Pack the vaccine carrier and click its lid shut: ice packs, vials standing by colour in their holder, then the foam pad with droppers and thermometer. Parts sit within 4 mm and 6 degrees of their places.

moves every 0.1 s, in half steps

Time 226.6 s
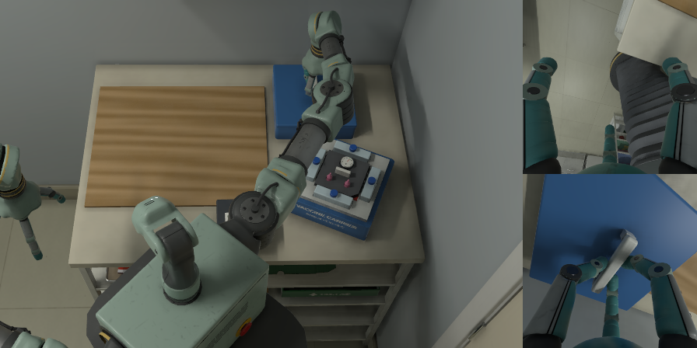C557 R550856556500600500400500498022t500489649i518515647m483515647e550788485 L381817422500600500565500576142t500582647i571459647m429459647e351763358

hold
R499492496
R499480496
R499462496
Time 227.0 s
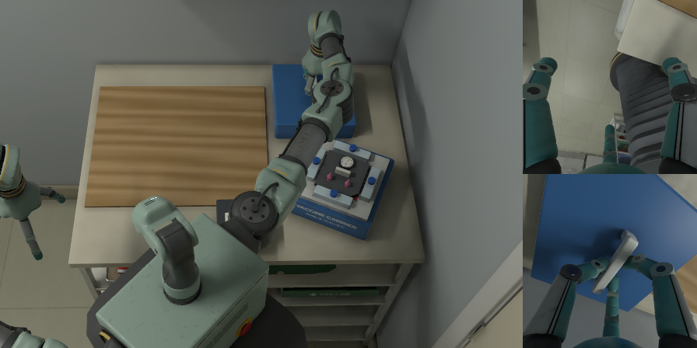C557 R550855556500600500400500498022t500489648i518515646m483515646e550788485 L381817422500600500565500576142t500582647i571459647m429459647e350763358

R500438494
R500418494 L499498496
R500400494
R500392494
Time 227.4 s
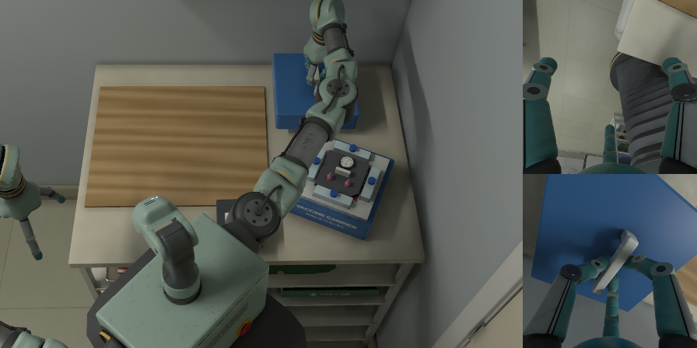C557 R550842556500600500400500498022t500489648i518515646m483515646e551785484 L381817422500600500565500576142t500582647i571459647m429459647e350763358

R501390485500496500500
R505396474498490499500
R509412448498480499500
R514434429498474499500
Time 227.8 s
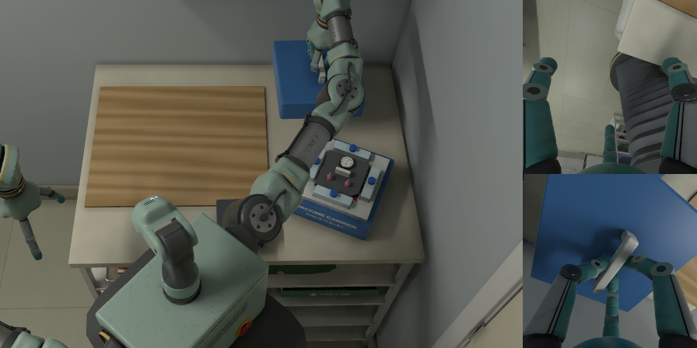C557 R551825551500600500400500491022t500489648i518515646m483515646e553782483 L381817422500600500565500576142t500582647i571459647m429459647e350763358

R511464430499476502500
R507482448499482502500
R505488466500488500500
R505488474499490497500e510504491
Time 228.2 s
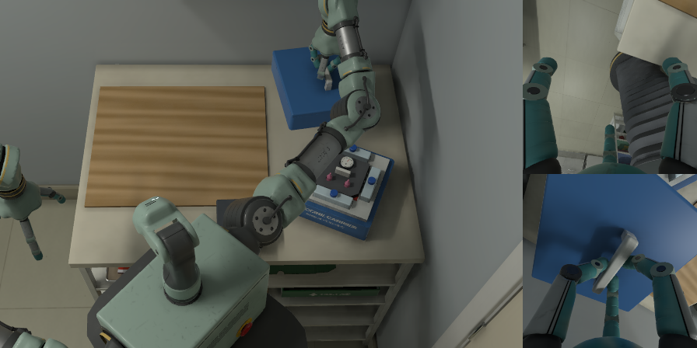C557 R553822543499600500402499480022t500489648i518515646m483515646e562787477 L381817422500600500565500576142t500582647i571459647m429459647e350763358

R504488476499490497500e515492488 Le504502506
R505490474498490499500
R505488472500490500500
R505488472499490502500
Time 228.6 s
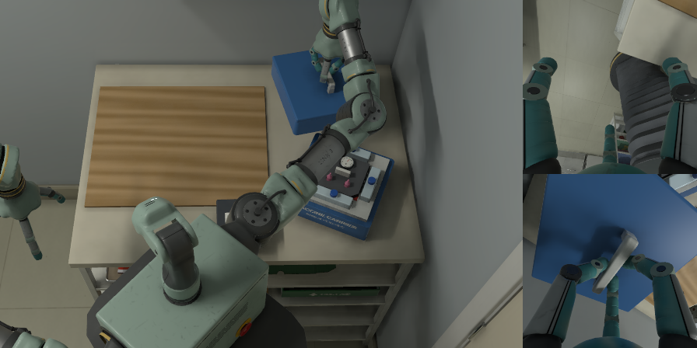C557 R554821539500600500403500475022t500489648i518515646m483515646e565786474 L381817422500600500565500576142t500582647i571459647m429459647e351763358

R505490474499492502500
R505490468499488502500
R508486444500474500500e539494458 Le503500505
R516484417500460500500e559484431
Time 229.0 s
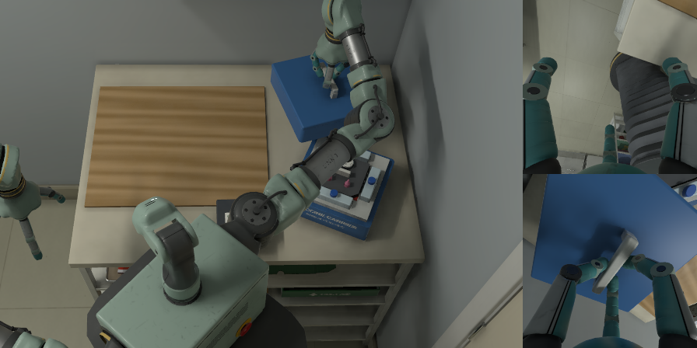C557 R555820533500600499407500464022t500489648i518515646m483515646e569787470 L381817422500600500565500576142t500582647i571459647m429459647e351763358

R521480395500452500500e569476414
R523478389500448500500e564472412
R520478391499448502500e559470406
R519480393499448502500e550462407
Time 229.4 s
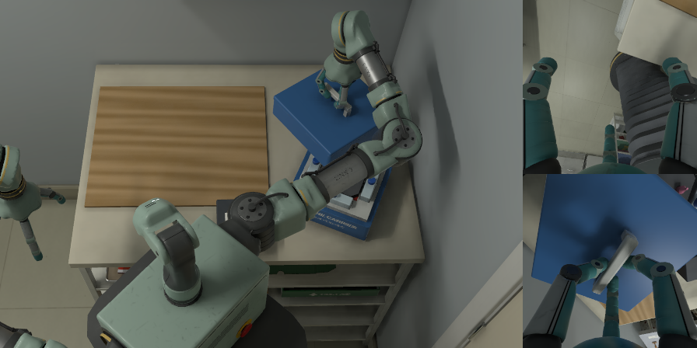C557 R559818514500600500422500438023t500490648i519515646m483516646e581783454 L381817421500600500565500576142t500582647i571459647m429459647e351764358

R519478394499450502500e544460407
R519482393500452500500
R521484393500454500500
R521490393499458502500
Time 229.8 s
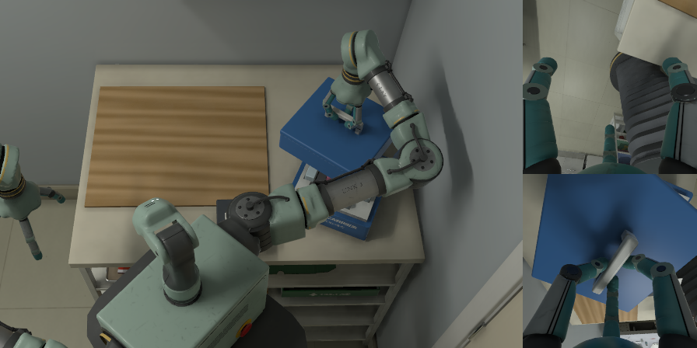C557 R562815496500600500443500418023t500490648i519515646m483516646e589777436 L381817422500600500565500576142t500582647i571459647m429459647e351763358

R519504399499462502500
R516518410499470502500
R510536438500478500500
R506548464500486500500e508536471
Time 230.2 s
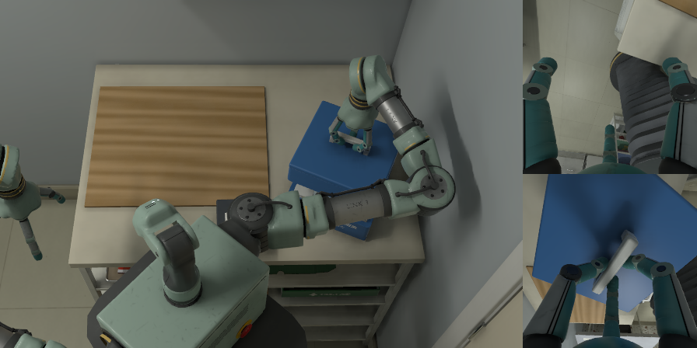C557 R565820482500600500459500409023t500490648i519515646m483516646e593779421 L381817422500600500565500576142t500582647i571459647m429459647e351763358

R503554486e506544487
R500550494
R501542496
R499532496
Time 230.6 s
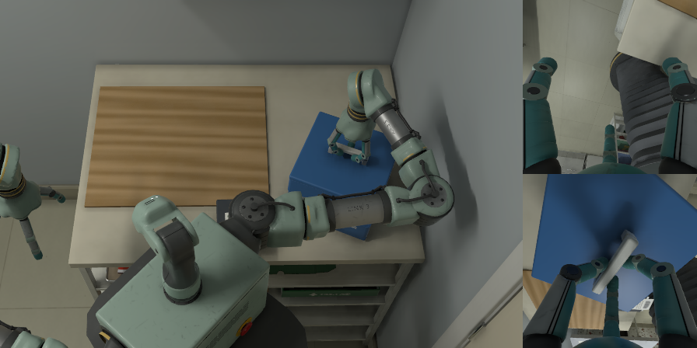C557 R565829481499600500460500408023t500490648i519515646m483516646e594785419 L381817422500600500565500576142t500582647i571459647m429459647e350763359

hold
R499502497500500500500
hold
hold
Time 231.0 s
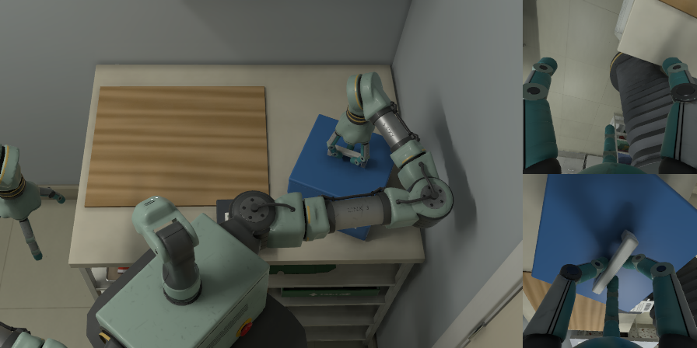C557 R565831481499600500460500408023t500490648i519515646m483516646e594787419 L381817422500600500565500576142t500582647i571459647m429459647e350763358

hold
R501494496
R503494497
hold
hold
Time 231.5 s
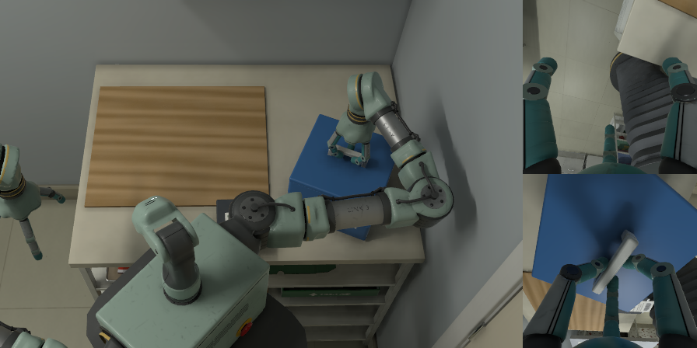C557 R565831482499600500460500408023t500490648i519515646m483516646e594787419 L381817422500600500565500576142t500582647i571459647m429459647e350763358

hold
R499496497503500497500
R499498497506502496500
hold
R499496497
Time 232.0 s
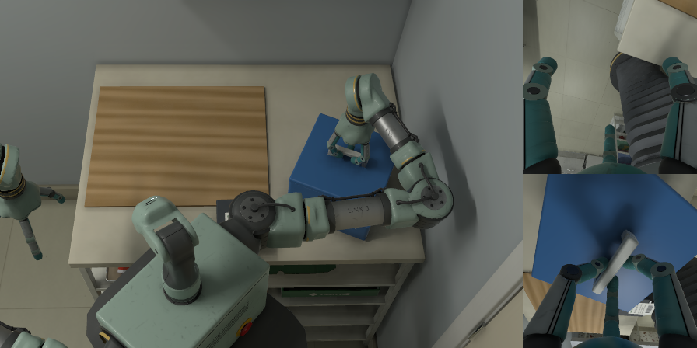C557 R565831482501600502460502408023t500490648i519515646m482516646e594787418 L381817422500600500565500576142t500582647i571459647m429459647e350763358

hold
hold
hold
R499500497
R497504497502500501500
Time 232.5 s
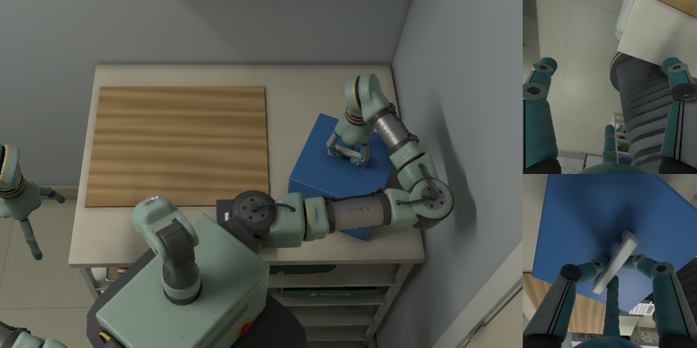C557 R565831482501600502460503409023t500490648i519515646m483516646e594787418 L381817422500600500565500576142t500582647i571459647m429459647e350763358

R497510497
R499514496
R501518496
R501518496
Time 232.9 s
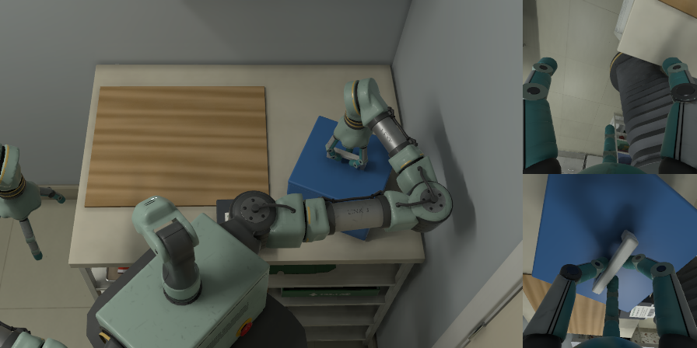C557 R565835482501600503460503409023t500490648i519515646m482516646e594790418 L381817422500600500565500576142t500582647i571459647m429459647e350763358

R501512498
hold
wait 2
R499498496t500501499i500497500m500497500
Rt500501500i499500500m501500500
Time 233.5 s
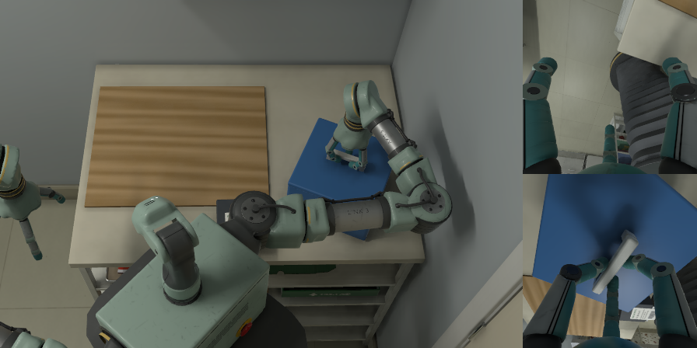C557 R565836482501600503460503409023t500489648i519516646m483516646e594791418 L381817422500600500565500576142t500582647i571459647m429459647e350763358

Rt500499500i501501500m498501500
Rt500499499i503501500m497501500
Rt500497499i505501500m495501500
Rt500489499i509503500m491502500
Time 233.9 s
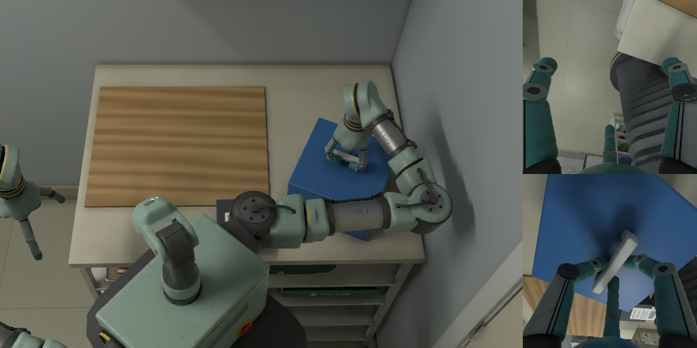C557 R564836482501600503460503409029t500486648i521517646m481518646e594791418 L381817422500600500565500576142t500582647i571459647m429459647e350763359

Rt500478498i516505500m483505500
Rt500482499i512503500m486504500
Rt500490499i506501500m493501500
Rt500498500i499498500m500498500
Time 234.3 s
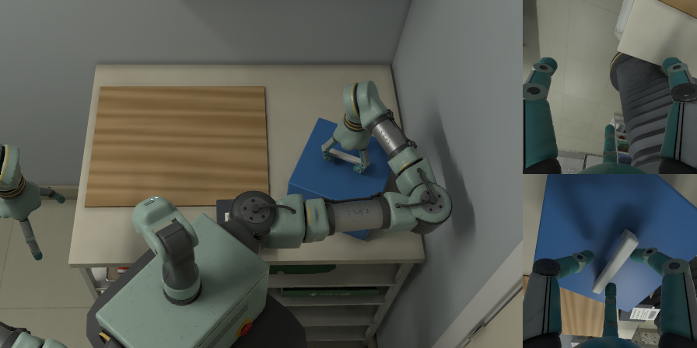C557 R564836482501600503460503409060t500466647i534521646m466521646e594791418 L381817422500600500565500576142t500582647i571459647m429459647e350763359

Ri496497500m504496500
Ri495496500m505496500
hold
hold
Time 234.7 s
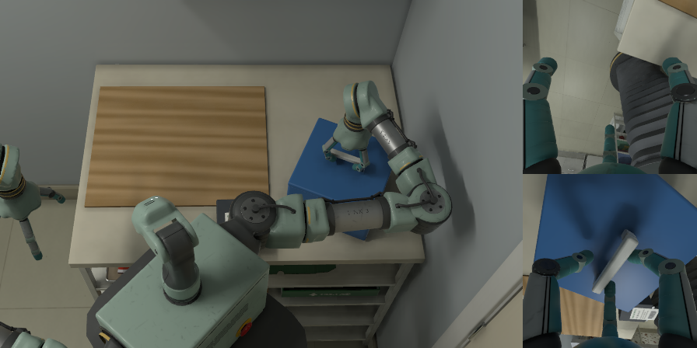C557 R564836482501600503460503409052t500466647i529517646m470517646e594791418 L381817422500600500565500576142t500582647i571459647m429459647e350763359

R501496496497500501500
R500496494495498503500
R501502492
R500516494497498501500
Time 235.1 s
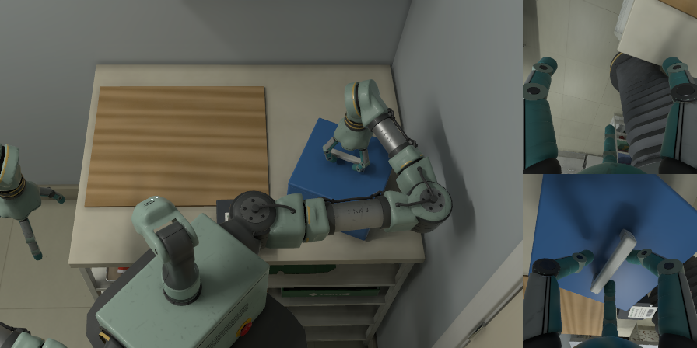C557 R564837481500600501460501408051t500466647i529517646m471517646e594790418 L381817422500600500565500576142t500582647i571459647m429459647e350763359

R499526496
R499526496
R499520496
R501516498e500516500
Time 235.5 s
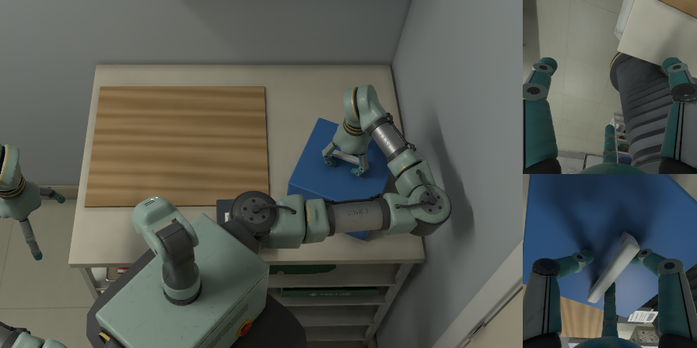C557 R564841481500600500461500408051t500466647i529516646m471517646e594792417 L381817422500600500565500576142t500582647i571459647m429459647e350763359

R501518498t500501500e499516502
R501522498e497524503
R501524498t500506499i493496499m507496499e497518501
Rt500512497i486492496m514492496
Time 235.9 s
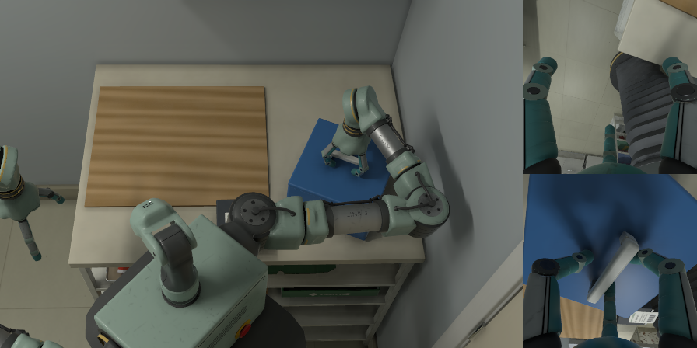C557 R564841481500600501460501408050t500466646i529516645m471516645e594794418 L381817421500600500565500576142t500582647i571459647m429459647e351763359

Rt500518494i479488492m521488492
hold
Rt500496502i510506504m489506504
Rt500492504i518509507m482509507
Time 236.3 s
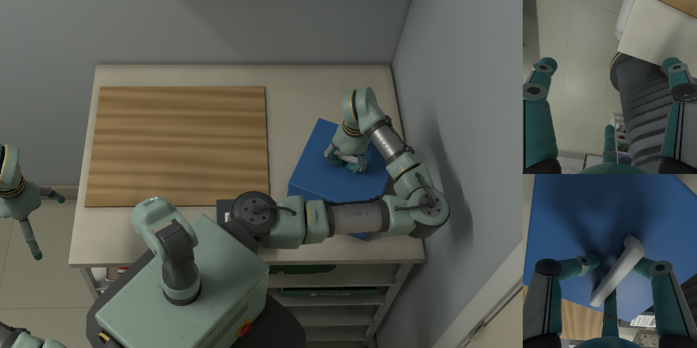C557 R565842482501600503461503408025t500475643i516510642m484510642e594795417 L381817422500600500565500576142t500582647i571459647m429459647e351763359

R499504491t500488506i520511507m479511507
R500492494t500488505i520511506m480511506
R501478496t500489504i518511505m482511505
R503470499t500492502i515509503m486509503
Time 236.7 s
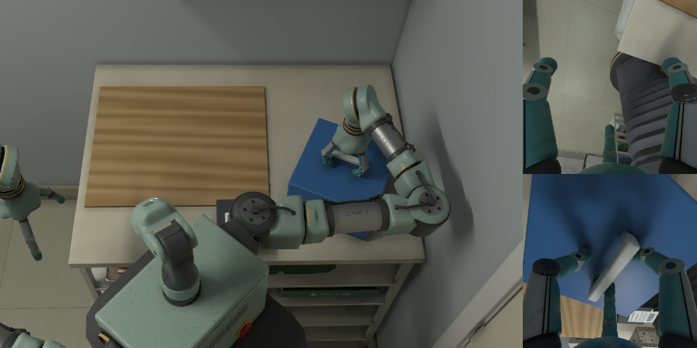C557 R564840481500600501461501408063t500462648i535520648m464520648e594793417 L381817422500600500565500576142t500582647i571459647m429459647e351763359

R501468498t500501500i505504501m496503501
R499476496t500505499i494497499m506497499
R498486493t500505498i491495498m509495498
Ri492495498m508495498
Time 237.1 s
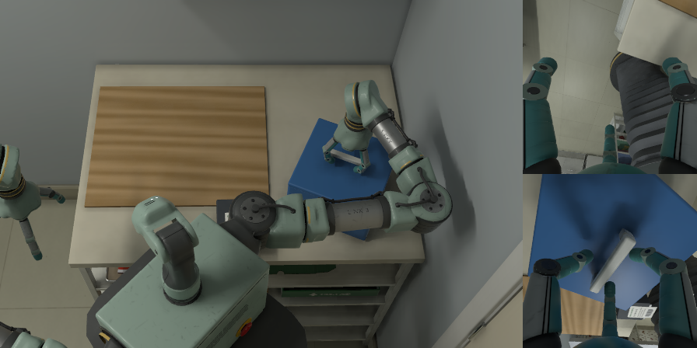C557 R564836481500600500461500408056t500466647i532518647m468518647e594790418 L381817422500600500565500576142t500582647i571459647m429459647e350763358

Rt500501499
Ri498499500
hold
Rt500509500i492495500m509495500
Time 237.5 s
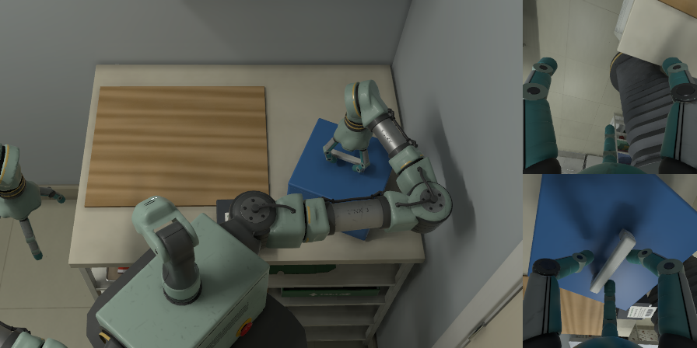C557 R564837481500600500461500408051t500467647i529517647m471517647e594790418 L381817422500600500565500576142t500582647i571459647m429459647e351763359

Rt500508503i491495500
Rt500508503i491495500m509495500
Rt500510502i493496500m507496500
Rt500514499i491495499m509494499
